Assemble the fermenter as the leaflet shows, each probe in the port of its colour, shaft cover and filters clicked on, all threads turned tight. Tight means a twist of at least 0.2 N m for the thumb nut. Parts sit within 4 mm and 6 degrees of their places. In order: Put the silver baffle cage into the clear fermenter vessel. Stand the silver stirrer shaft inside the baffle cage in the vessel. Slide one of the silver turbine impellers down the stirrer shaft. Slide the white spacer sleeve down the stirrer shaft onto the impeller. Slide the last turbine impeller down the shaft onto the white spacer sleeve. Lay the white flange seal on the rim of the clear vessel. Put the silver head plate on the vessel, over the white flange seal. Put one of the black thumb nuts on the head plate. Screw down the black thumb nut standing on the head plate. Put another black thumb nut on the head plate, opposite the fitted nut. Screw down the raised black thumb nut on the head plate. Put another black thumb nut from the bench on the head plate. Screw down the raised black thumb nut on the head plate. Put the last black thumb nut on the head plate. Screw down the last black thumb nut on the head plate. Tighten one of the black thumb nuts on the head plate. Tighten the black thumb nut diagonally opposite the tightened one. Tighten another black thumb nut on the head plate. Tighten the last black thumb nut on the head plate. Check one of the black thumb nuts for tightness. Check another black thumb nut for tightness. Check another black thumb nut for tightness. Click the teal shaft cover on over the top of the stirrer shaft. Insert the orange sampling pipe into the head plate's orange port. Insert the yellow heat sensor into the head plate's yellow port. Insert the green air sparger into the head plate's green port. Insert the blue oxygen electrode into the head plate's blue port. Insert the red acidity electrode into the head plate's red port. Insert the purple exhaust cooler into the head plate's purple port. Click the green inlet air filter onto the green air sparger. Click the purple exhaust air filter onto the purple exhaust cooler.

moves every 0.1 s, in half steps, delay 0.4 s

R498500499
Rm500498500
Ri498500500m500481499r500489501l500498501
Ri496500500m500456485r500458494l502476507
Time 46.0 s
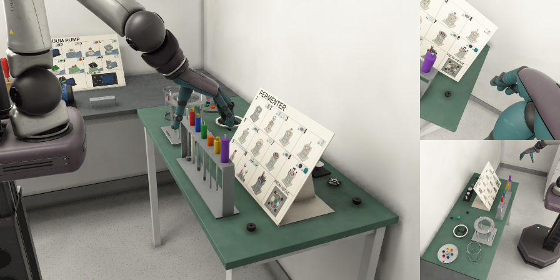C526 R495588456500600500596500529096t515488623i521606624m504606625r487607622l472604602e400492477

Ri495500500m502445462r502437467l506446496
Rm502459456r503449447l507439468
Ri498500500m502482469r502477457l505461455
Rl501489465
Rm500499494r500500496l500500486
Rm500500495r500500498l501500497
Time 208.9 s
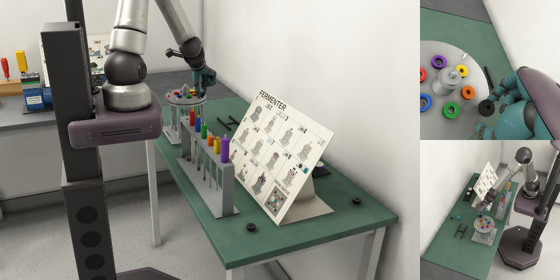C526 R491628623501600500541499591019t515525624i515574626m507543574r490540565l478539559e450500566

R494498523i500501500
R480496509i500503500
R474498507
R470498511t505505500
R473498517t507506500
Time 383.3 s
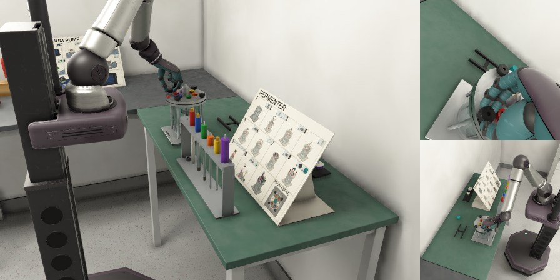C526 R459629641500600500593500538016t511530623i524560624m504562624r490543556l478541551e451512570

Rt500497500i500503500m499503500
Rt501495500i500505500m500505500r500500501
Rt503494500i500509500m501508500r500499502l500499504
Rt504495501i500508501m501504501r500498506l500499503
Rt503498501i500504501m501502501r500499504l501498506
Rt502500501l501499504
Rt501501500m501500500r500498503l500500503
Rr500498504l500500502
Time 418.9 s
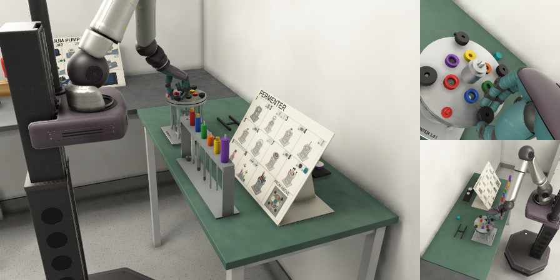C526 R468629617500600500592500538019t515528624i524561625m506562625r490540565l479539558e453505553

R500500497t503529489i497485494m500485493r500501497l500500498
Rt503530488l500500498
Rr500501497l500500498
Rt503531487i496485494l500501498
Rt503532487i496484494m498484493r500501498
Rt503534485i497483493m498483492r500501499
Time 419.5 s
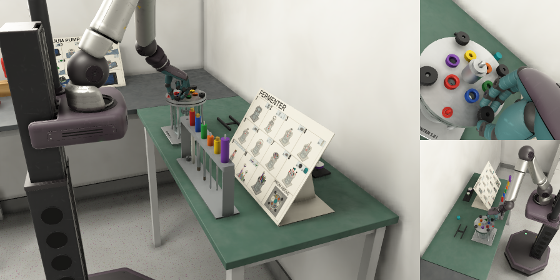C526 R468629617500600500592500538017t515529624i524560625m507562625r490540559l479540554e453505554

Rt504537483i497481492m498482491r500502499
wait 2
R501500496500520500500t503536484
R501500496500538500500
R501500496500556500500
R501500496500560500500
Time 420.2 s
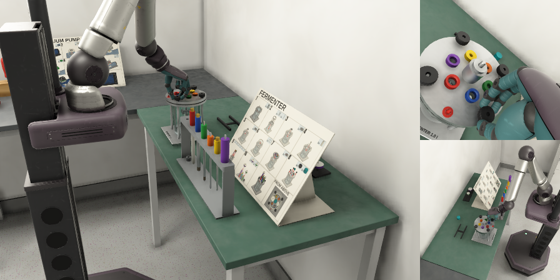C526 R468629617500600500592500538016t515530624i524560625m504561625r490543556l478541551e453505554

R499500494500546500500
hold
Rt510535484m502481490r499500500
hold
hold
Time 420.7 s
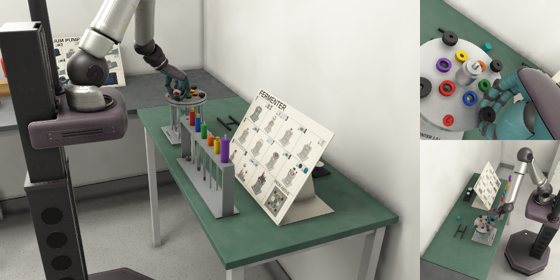C526 R468629617500600501599500517015t511530623i524558625m503561625r490543556l478541551e453507558

Rt511536484m500481491
R499500494499506502500
R499500494499522502500
R499500494499540502500t512536483i496482492
R499500494500554500500
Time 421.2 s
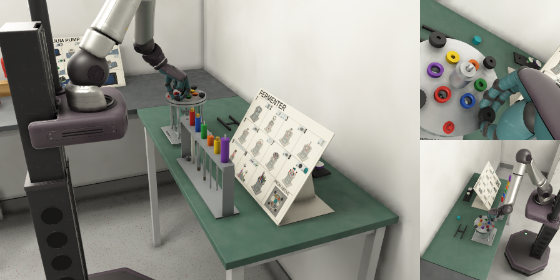C526 R468629617500600501600500505015t509530623i524559625m505562625r490543556l478541551e453508560

R499500494498562499500
R499500492498566499500t515536484m502480490
R498500493498564499500
R498500493500548500500t518535484
Rt520536483i495483492m497480490
